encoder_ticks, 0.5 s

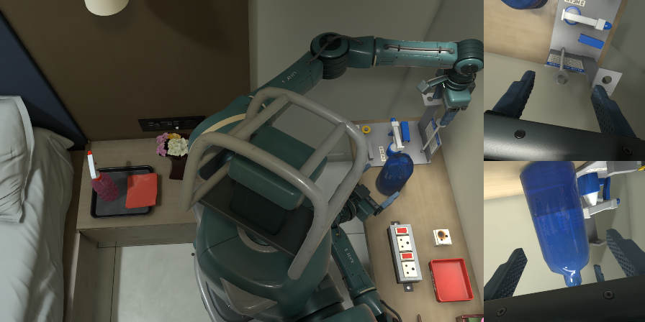R joints 31 5 -90 90 -48 -72 91, 431 113 903, 95 25 -20, -25 97 0, 98. L joints 88 24 -82 57 84 -92 12, 614 185 1055, 5 -3 -100, 35 94 -1, 70. Torso joints 473. Base. Camera -89 -228 2110, 15 41 -90, 92 -40 -3
2400,2104,1027,3075,1501,1223,3078,98,3045,2318,1119,2696,3002,1003,2186,70,473,0,0,2048

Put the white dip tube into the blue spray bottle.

2434,2067,1064,2948,1517,1315,3117,98,3003,2282,1121,2635,2967,1082,2159,36,473,0,0,2048
